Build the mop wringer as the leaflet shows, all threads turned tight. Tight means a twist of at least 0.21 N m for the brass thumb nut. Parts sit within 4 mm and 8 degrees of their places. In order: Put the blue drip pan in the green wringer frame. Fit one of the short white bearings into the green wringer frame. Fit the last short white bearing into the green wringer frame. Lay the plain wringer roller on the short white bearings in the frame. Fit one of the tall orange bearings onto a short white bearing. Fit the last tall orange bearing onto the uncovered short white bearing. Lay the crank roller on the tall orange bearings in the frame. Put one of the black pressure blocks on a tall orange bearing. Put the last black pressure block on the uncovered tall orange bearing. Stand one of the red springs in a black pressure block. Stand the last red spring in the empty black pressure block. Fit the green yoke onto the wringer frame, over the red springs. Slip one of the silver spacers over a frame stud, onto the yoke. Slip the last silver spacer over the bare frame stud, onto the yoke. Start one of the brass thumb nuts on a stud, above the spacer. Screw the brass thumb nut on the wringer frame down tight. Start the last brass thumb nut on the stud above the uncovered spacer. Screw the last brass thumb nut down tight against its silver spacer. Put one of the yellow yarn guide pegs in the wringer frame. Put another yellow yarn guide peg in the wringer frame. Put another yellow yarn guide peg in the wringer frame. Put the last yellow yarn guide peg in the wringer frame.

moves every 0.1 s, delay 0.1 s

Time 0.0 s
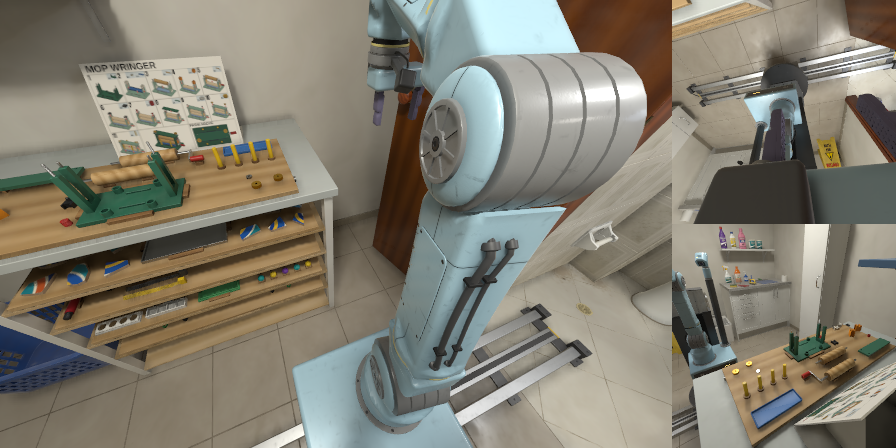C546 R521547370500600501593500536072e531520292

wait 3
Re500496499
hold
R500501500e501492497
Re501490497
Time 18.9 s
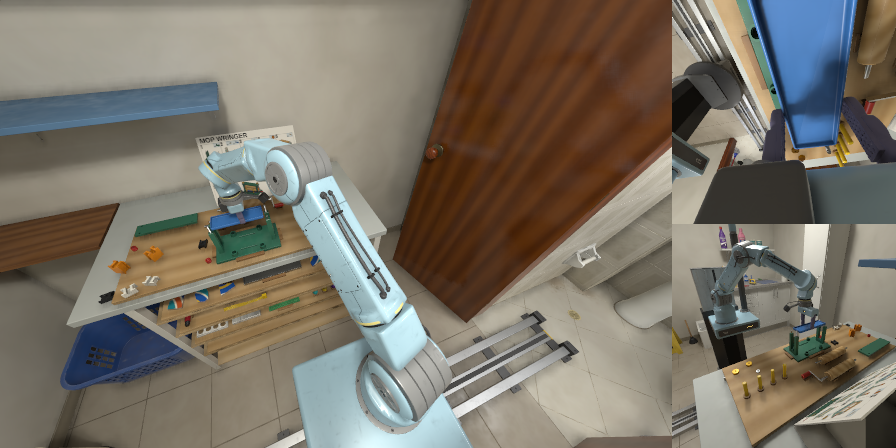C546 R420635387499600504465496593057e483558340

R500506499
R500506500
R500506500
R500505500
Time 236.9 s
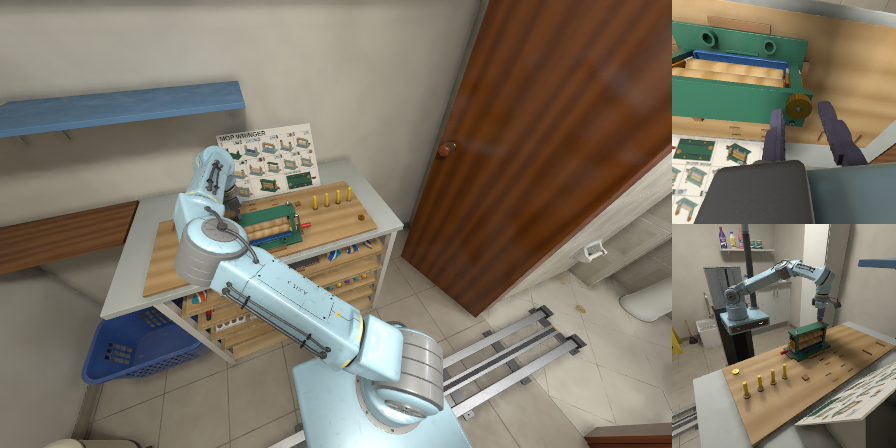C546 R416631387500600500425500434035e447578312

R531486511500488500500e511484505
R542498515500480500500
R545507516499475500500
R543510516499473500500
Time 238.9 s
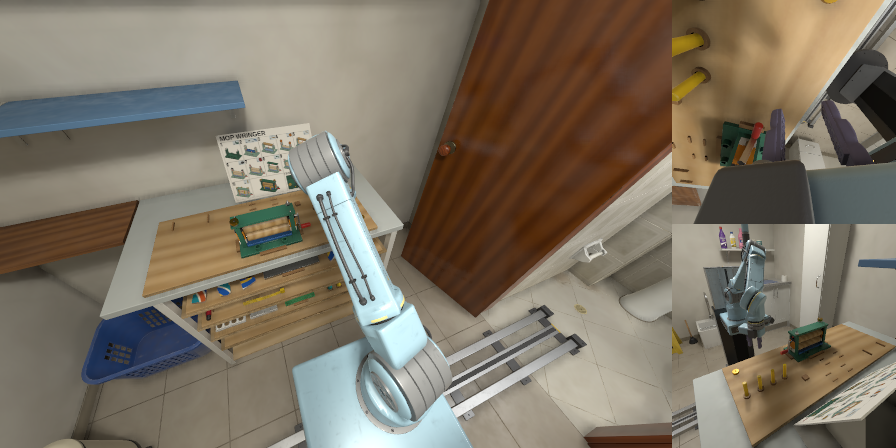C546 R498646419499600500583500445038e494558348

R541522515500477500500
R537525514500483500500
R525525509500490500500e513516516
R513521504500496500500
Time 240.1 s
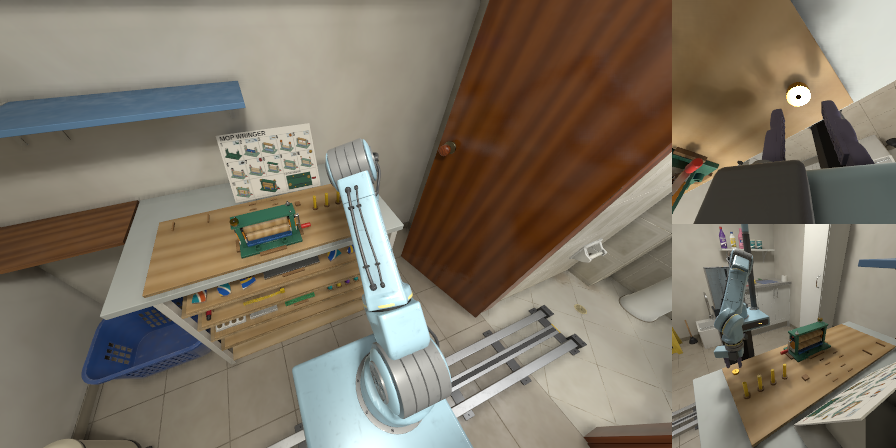C546 R521662427500600500599500485038e508567360

R503520502
R504514500
R502508499
hold
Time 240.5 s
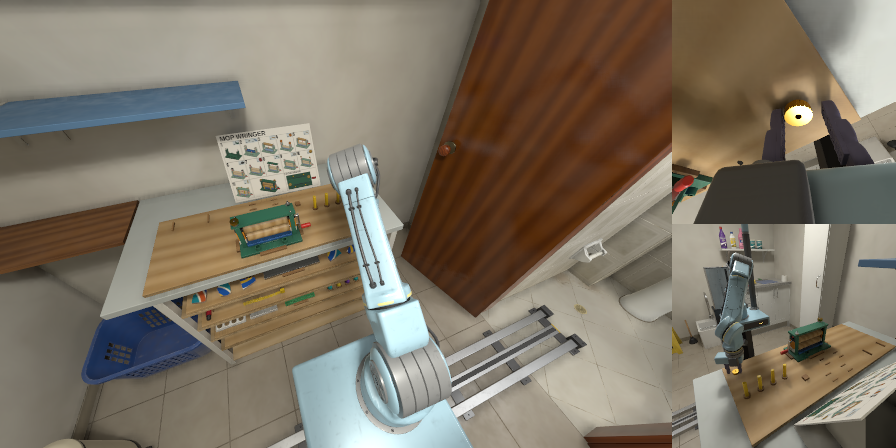C546 R522670428500600500599500485038e509571363

R500500500
R500499500501500499462
hold
R500500500500500500500
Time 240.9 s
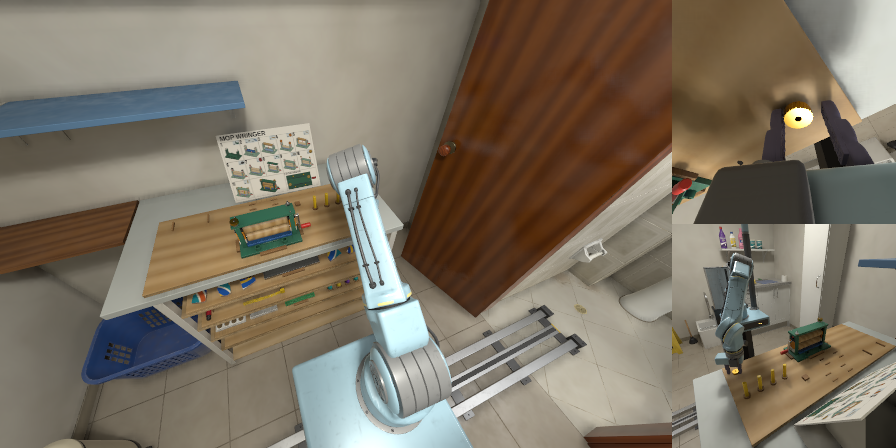C546 R522670428500600500599500485035e509572363

hold
hold
hold
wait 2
R499488500500499500500
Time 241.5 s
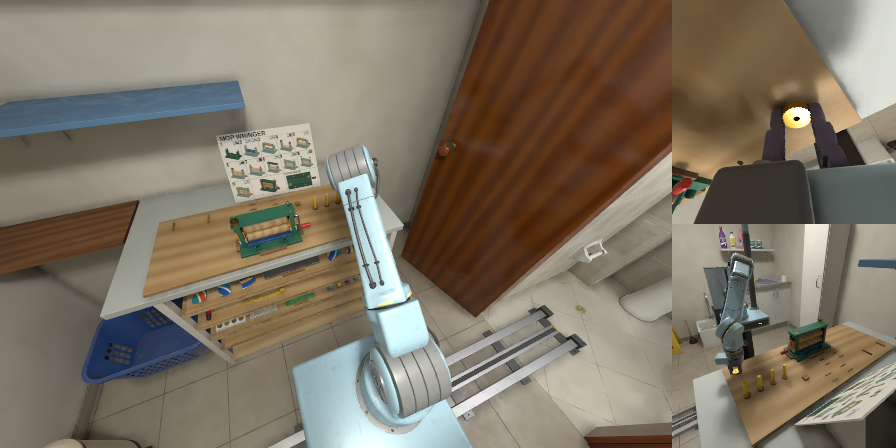C546 R522670428500600500599500485025e509572363

R496475499500497500500
R486465496500490500500
R476465494500481500500
R469468492500476500500
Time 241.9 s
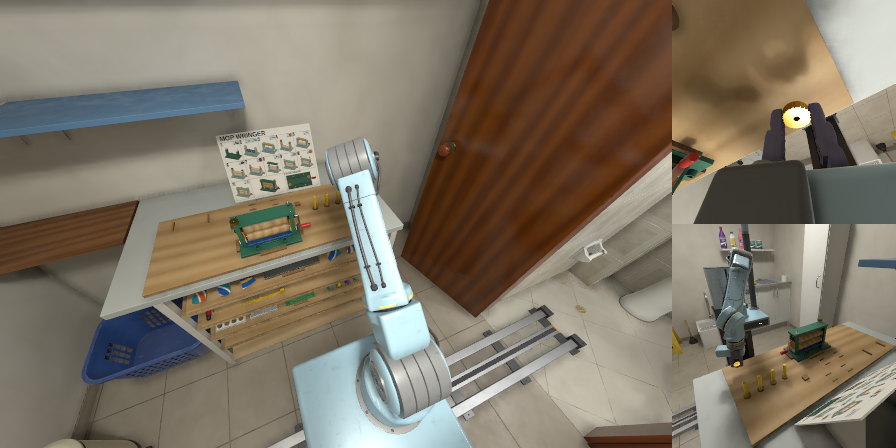C546 R518659427500600500600500496025e508566359

R466473491499474500500
R464478491499474500500
R463481491500473500500
R461481489500472500500
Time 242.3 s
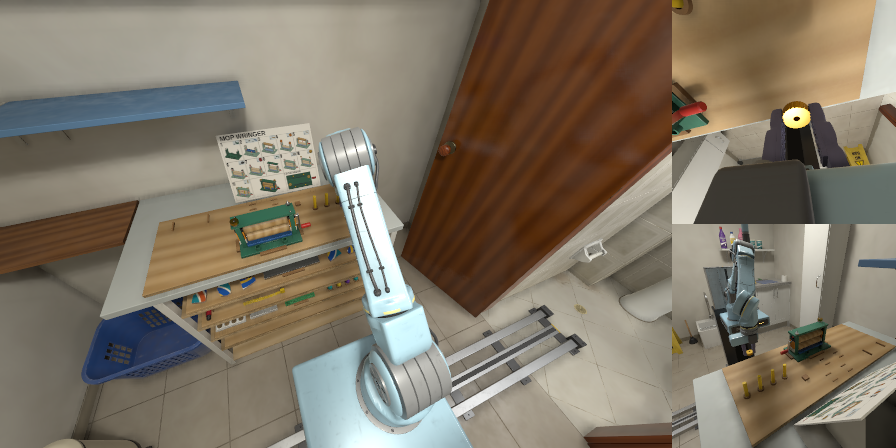C546 R503647423500600500594500535025e505558352

R461483489500473500500
R460483490500473501500
R461484490500473501500
R462484490500473500500
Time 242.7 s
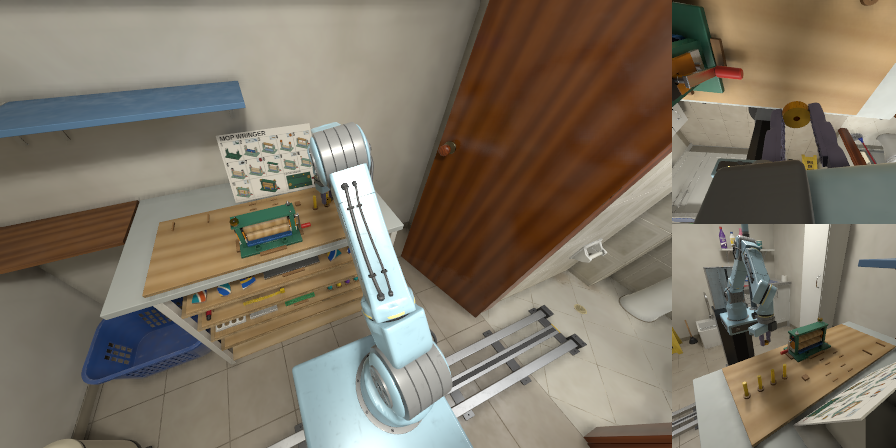C546 R486640418500600501572500569025e502553347

R461484490500473500500
R461484490500474500500
R460484490500473500500e487500493
R459486489500476500500e485503494
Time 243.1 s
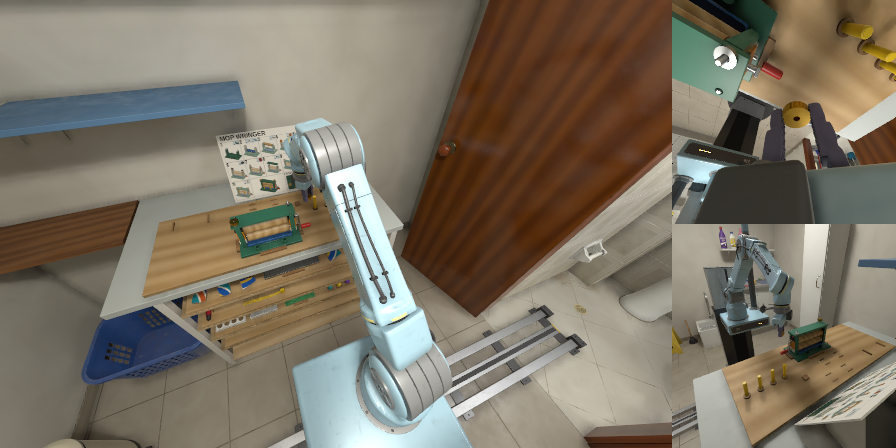C546 R469633413500600501538499592025e498551343

R459489489499481500500e485504495
R470497492499489500500
R481504495500495500500
R492505498
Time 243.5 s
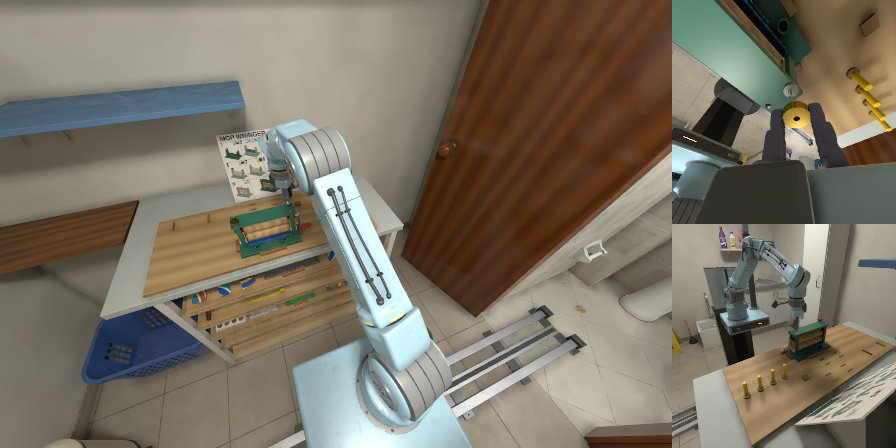C546 R454630409500600500515500599025e492553341

hold
hold
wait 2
R500501500
R500503501500500501500
